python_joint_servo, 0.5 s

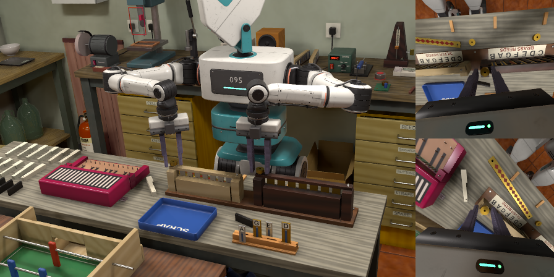R joints 98 36 -89 107 -82 94 38, 425 -132 117, 0 0 -100, -54 84 0, 38. L joints 98 44 -84 109 -81 98 -110, 423 181 137, 0 0 -100, -8 100 0, 38. Torso joints 310. Base. Camera 1779 690 906, -81 -41 -41, -42 91 -8
right.servo_j([1.715, 0.630, -1.547, 1.863, -1.425, 1.644, 0.668])
right.gripper.move(0.038)
left.servo_j([1.705, 0.775, -1.470, 1.907, -1.414, 1.718, -1.913])
left.gripper.move(0.038)
torso.move(0.310)
base.move(0.000, 0.000, 0.000)

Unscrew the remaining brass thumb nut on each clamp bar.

right.servo_j([1.761, 0.635, -1.602, 1.865, -1.397, 1.603, 1.757])
left.servo_j([1.674, 0.769, -1.430, 1.909, -1.432, 1.746, -2.893])
left.gripper.move(0.000)
